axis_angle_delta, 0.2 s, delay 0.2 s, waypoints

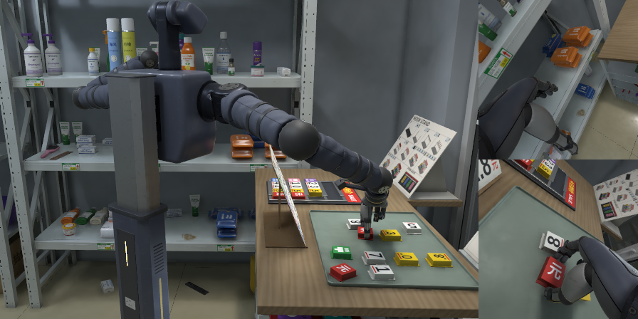R 277 -584 27, 1 0 -100, 93 36 1, 56, tips 15 11 124, 24 82 125, 6 82 125, -10 40 66, -22 39 59. L 384 324 329, 0 0 -100, -100 0 0, 96, tips 15 12 123, 21 -106 124, 4 -106 125, -12 -107 122, -28 -104 102. Base. Camera -928 -967 571, 79 56 -26, 58 -81 0

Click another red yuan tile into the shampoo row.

right position: 0.0 0.0 0.1; gripper: 4.6; thumb: 0.0 0.8 0.0; index: 0.0 -0.8 0.0; middle: 0.0 -0.8 0.0; ring: 0.0 0.0 0.0; little: 0.0 0.0 -0.1
left position: 0.0 0.1 0.0
base: 0.0 0.0 0.0
